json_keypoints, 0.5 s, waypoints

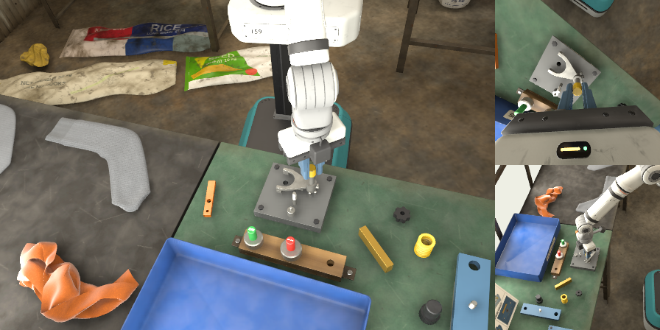R 606 162 88, 0 0 -100, -55 83 0, 17. Camera 1109 231 792, -56 -22 -80, -22 97 -12
{"arm": {"points": [606.1, 162.6, 208.5, 616.4, 147.1, 88.5, 596.3, 177.7, 88.5]}}

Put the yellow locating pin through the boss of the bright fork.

{"arm": {"points": [605.4, 162.7, 195.9, 611.2, 154.1, 75.9, 600.1, 171.0, 75.9]}}
